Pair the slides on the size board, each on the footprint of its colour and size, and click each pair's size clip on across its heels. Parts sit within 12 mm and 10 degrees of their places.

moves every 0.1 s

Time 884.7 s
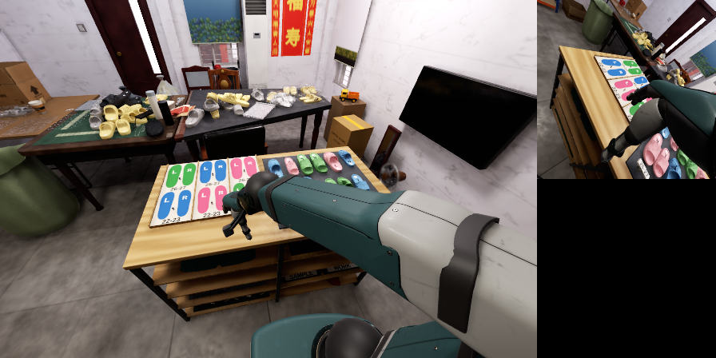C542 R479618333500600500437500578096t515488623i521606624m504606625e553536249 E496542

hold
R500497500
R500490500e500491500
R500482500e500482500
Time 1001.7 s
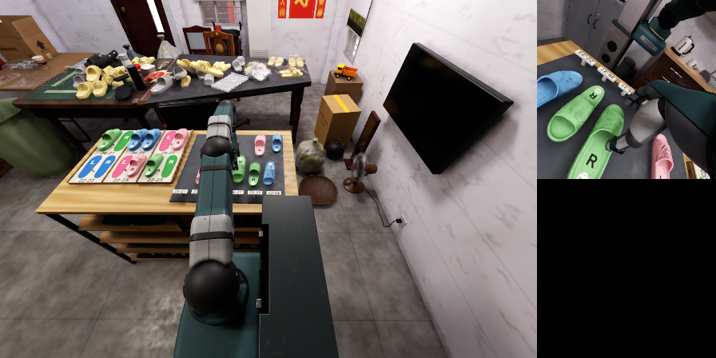C550 R463664414510599498496498400075t515502625i521592625m504592625e464599356 E410550

hold
R500501499499500500500
R500504498
R500509497498500500500
R501514495497500500500
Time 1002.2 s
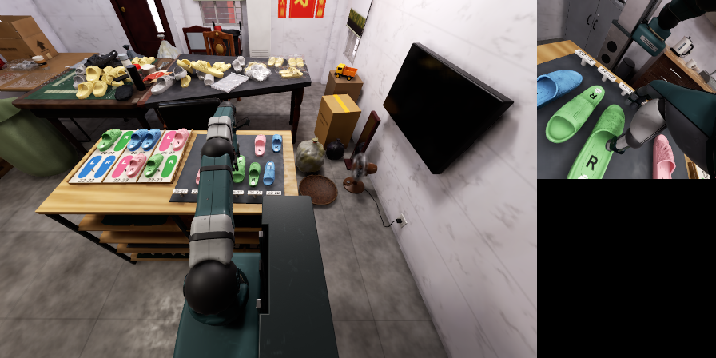C550 R463666413510599496497496400075t515502625i521592625m504592625e464600356 E410550

R501519495496500500500
R500521496497500500500
R500520497
R500515498
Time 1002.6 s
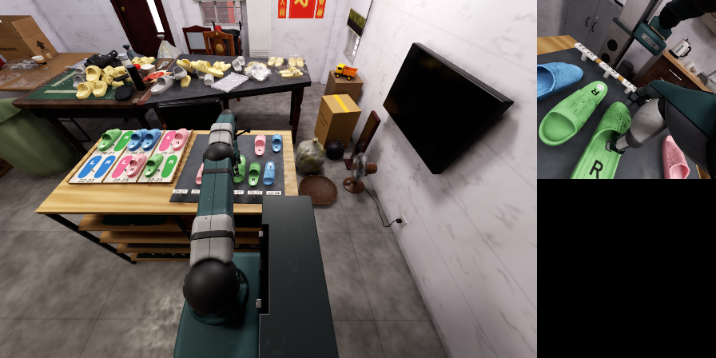C550 R464674411510599492497492400075t515502625i521592625m504592625e464606357 E410550

R500509499
R500504500
hold
hold
R500500500t500505500i500494500m500494500
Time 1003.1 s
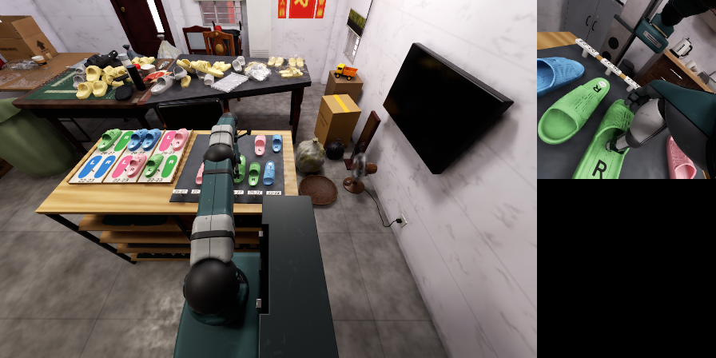C550 R464676411510599492497492400075t515502625i521592625m504592625e464607357 E410550

R500501500t500511500i500488500m500488500
Rt500511500i500488500m500488500
Rt500510500i500488500m500488500
Rt500510500i500488500m500488500
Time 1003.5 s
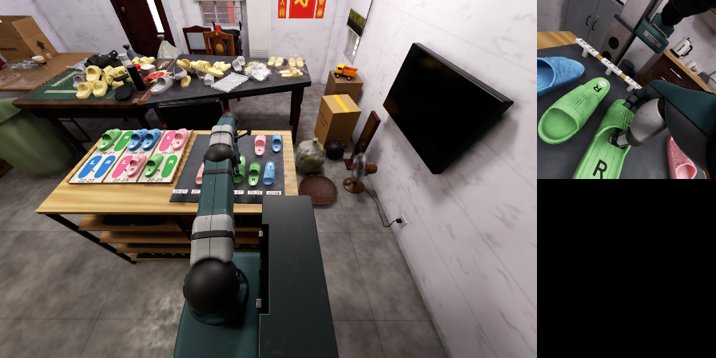C550 R464677411510599492497492400051t515513625i521579625m504579625e464607357 E410550

Rt500509500i500493500m500495500
R500498500t500501500i501500500
R500494500t501502499i500498499
R500483501501501499500t501506499i500494499m500497499
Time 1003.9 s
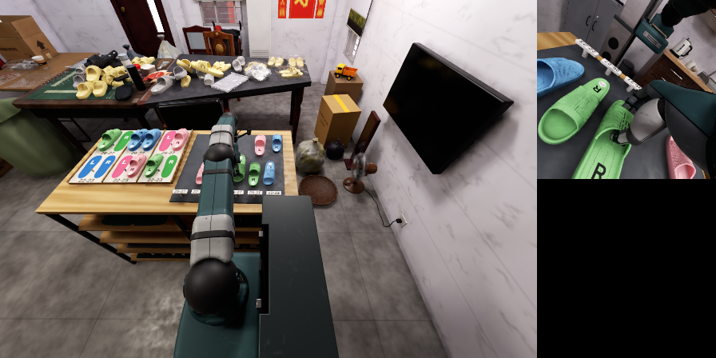C550 R464676411510599492497492400044t515516625i521575625m504575626e464606357 E410550

R500473503502503497500t501510499i500491499m500495499
R501465507505508494500
R501464511509513490500t500511499i500490499m500494499
R501469516513519487500
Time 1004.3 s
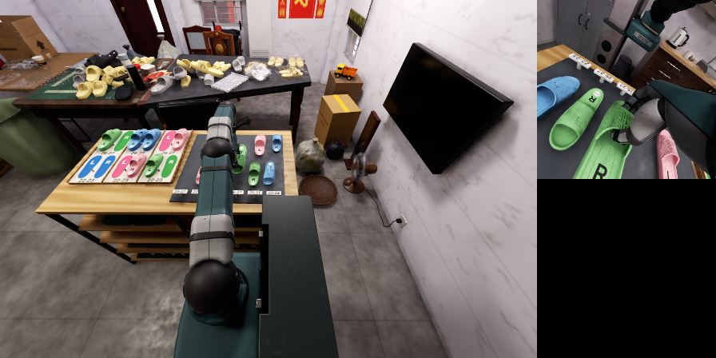C550 R464662414518598498485501401040t515518624i521573626m504573625e464599356 E410550

R501477521517526484500i499490498
R500488526521533482500
R498497531524540483500
R496501534526545485500
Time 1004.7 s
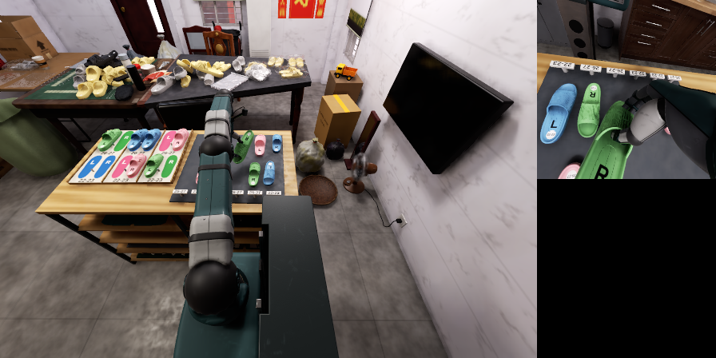C550 R465656426545589511447536423039t515519624i521573626m504573626e463597356 E410550

R494501536526548489500
R492501537526549493500
R489501538527551498500
R487500540526551503500
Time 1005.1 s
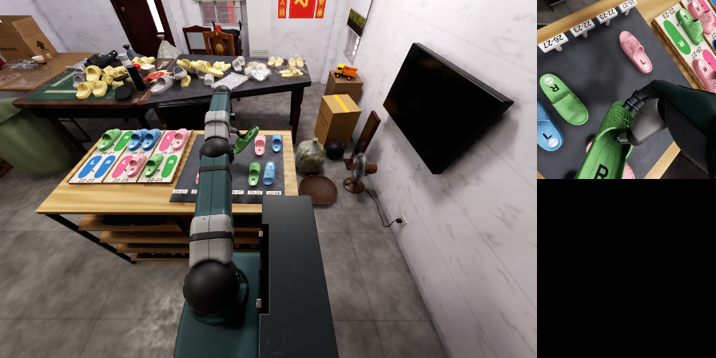C550 R462656440560580502420560494039t515519624i521573626m504573626e463599356 E410550

R485498541526550508500
R482500544525549513500
R481498545524548517500
R480499545524546521500
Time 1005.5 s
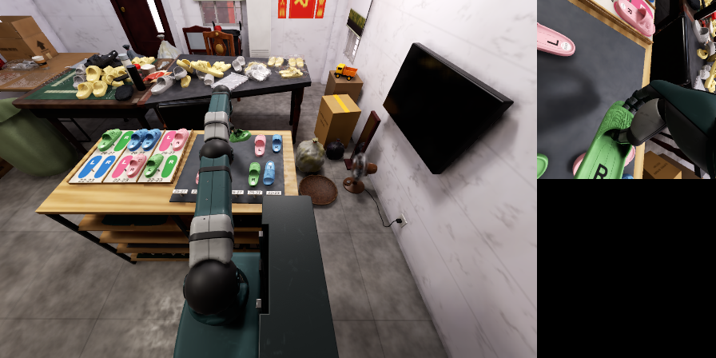C550 R454656458543590493436536568039t515519624i521573626m504573626e462602357 E410550

R480499544523543525500
R482498539520537525500
R485500534517530524500
R488501527514522520500
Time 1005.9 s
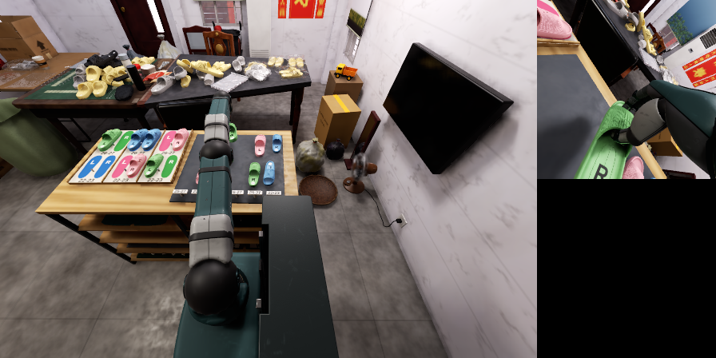C550 R446656475507600505479496598039t515519624i521573626m504573626e462602356 E410550

R491501520511516516500
R494501513507511511500
R497501508504506507500
R499500503502503503500
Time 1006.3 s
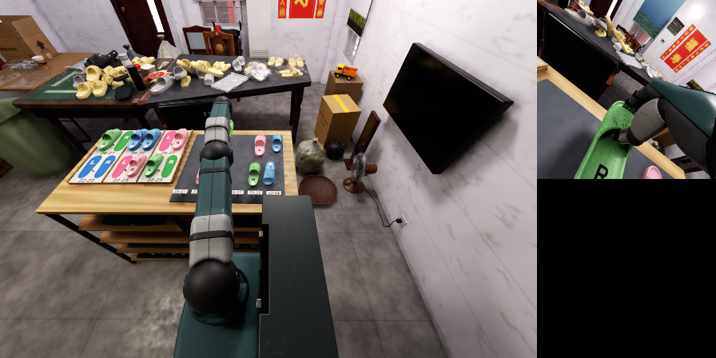C550 R442656481491598516498483599039t515519624i521573626m504573626e462604357 E410550

hold
R500500500
hold
hold
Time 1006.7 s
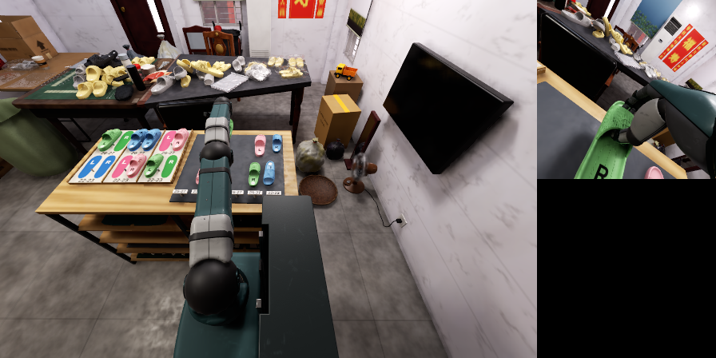C550 R442656482490598517499483598039t515519624i521573626m504573626e462604357 E410550

hold
B504500500
B510500500
B517500500
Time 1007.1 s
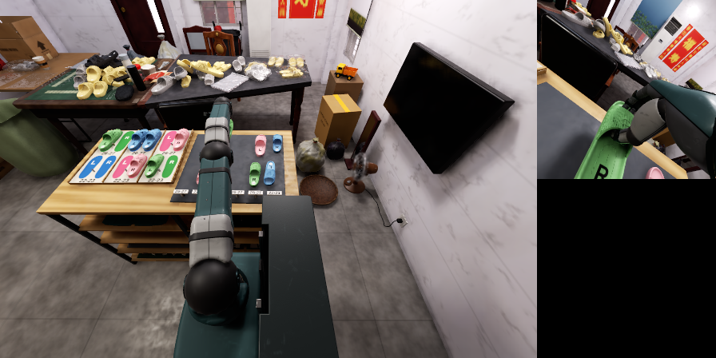C550 R442656482490598517499483598039t515519624i521573626m504573626e461604357 E410550

B524500500
B532500500
B538500500
B544500499
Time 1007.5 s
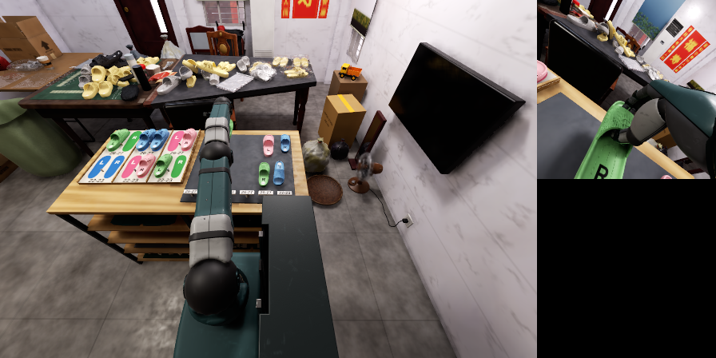C550 R442656482490598517499483599039t515519624i521573626m504573626e462604357 E410550

B549500499
B555500499
B560500500
B563500500
